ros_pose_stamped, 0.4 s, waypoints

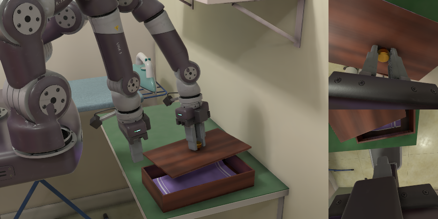R 291 -61 140, 12 7 -99, 7 -100 -6, 0. L 493 1 108, 8 -15 -99, 93 36 2, 25. Base. Camera 60 -976 672, 30 87 -39, 94 -33 -3
right_pose: {position: {x: 0.2905, y: -0.0608, z: 0.1404}, orientation: {x: -0.997, y: -0.032, z: -0.060, w: 0.034}}
right_gripper: {position: 0.0000}
left_pose: {position: {x: 0.4927, y: 0.0009, z: 0.1076}, orientation: {x: 0.566, y: 0.820, z: -0.040, w: 0.074}}
left_gripper: {position: 0.0246}
base: {forward: 0.0000, left: 0.0000, turn_left: 0.000}

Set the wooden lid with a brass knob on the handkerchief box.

right_pose: {position: {x: 0.2903, y: -0.0612, z: 0.1404}, orientation: {x: -0.997, y: -0.032, z: -0.060, w: 0.034}}
right_gripper: {position: 0.0003}
left_pose: {position: {x: 0.4709, y: -0.0478, z: 0.1009}, orientation: {x: 0.628, y: 0.773, z: -0.049, w: 0.073}}
left_gripper: {position: 0.0146}
